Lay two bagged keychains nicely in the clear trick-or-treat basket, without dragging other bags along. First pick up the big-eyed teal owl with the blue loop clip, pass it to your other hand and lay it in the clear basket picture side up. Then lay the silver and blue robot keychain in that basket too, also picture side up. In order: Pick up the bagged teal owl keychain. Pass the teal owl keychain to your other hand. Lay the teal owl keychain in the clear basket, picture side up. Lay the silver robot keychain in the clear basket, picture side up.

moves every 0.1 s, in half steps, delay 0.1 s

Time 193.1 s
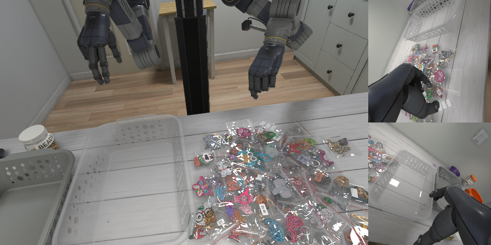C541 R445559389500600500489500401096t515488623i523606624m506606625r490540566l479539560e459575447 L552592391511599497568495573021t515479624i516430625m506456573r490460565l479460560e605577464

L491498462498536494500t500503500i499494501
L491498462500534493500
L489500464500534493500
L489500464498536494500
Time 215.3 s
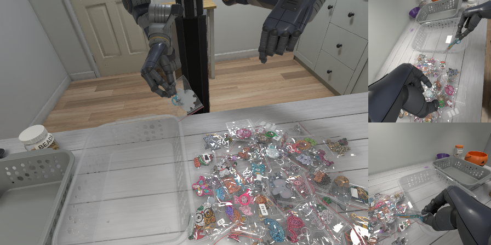C541 R484575377541581457433495426000t515539625i525551626m506552626r490543556l478542551e475595471 L551554377499597524568483571018t515476624i515430625m506456574r490460566l479461559e595544440

R442496477513470515500 L511498502
R442496477513470515500
R442496477512470514500
R443498479514470512500
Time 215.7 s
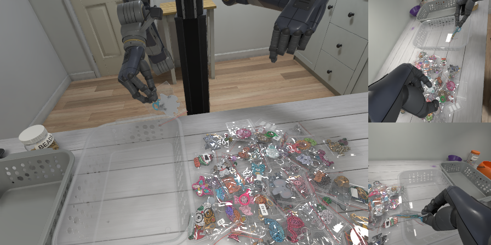C541 R471575372539589476453497412000t515539625i525551626m506552626r490543556l478542551e468588460 L555554377499597524568483571018t515476624i515430625m506456574r490460566l479461559e597544441

R445498477513470515500
R444496476513470515500
R445500477512470514500
R455512481510472515500
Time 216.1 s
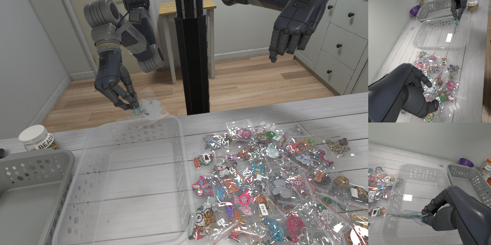C541 R459575367532595495475503403000t515539625i525551626m506552626r490543556l478542551e460579450 L555554377499597524568483571018t515476624i515430625m506456574r490460566l479461559e597544441

R467526484511474516500
R479544488510476518500
R490560492508478519500
R498572494509480520500
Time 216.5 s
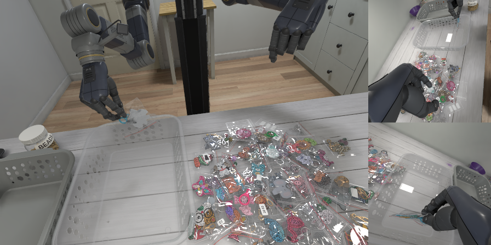C541 R450581364520598509494510401000t515539625i525551626m506552626r490543556l478542551e453574446 L555554377499597524568483571018t515476624i515430625m506456574r490460566l479461559e597544441

R502574496508482521500
R503566498505484518500
R502556496505486514500
R502542489503490508500
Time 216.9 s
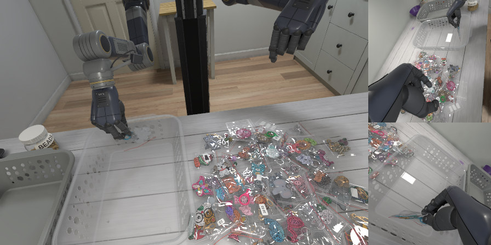C541 R450597362503598517507517402000t515539625i525551626m506552626r490543556l478542551e452576448 L555554377499597524568483571018t515476624i515430625m506456574r490460566l479461559e597544441

R501532484501496504500
R501524480
R501524477
R501524477
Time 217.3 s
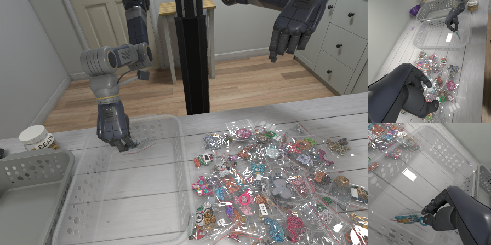C541 R451605359498598519511519402000t515539625i525551626m506553626r490543556l478542551e451575447 L555554377499597524568483571018t515476624i515430625m506456574r490460566l479461559e597544441

R501522477
R501522477
R502522479
R502522479
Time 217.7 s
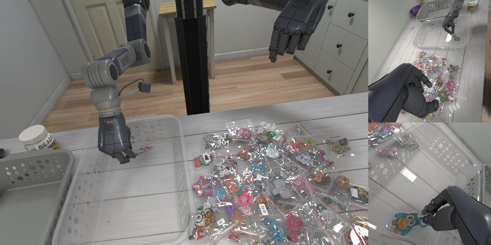C541 R451610353498598519511519402000t515539625i525550626m506553626r490543556l478542551e450570444 L555554377499597524568483571018t515476624i515430625m506456574r490460566l479461559e597544441

R502522479
R501516484
R500510493
hold
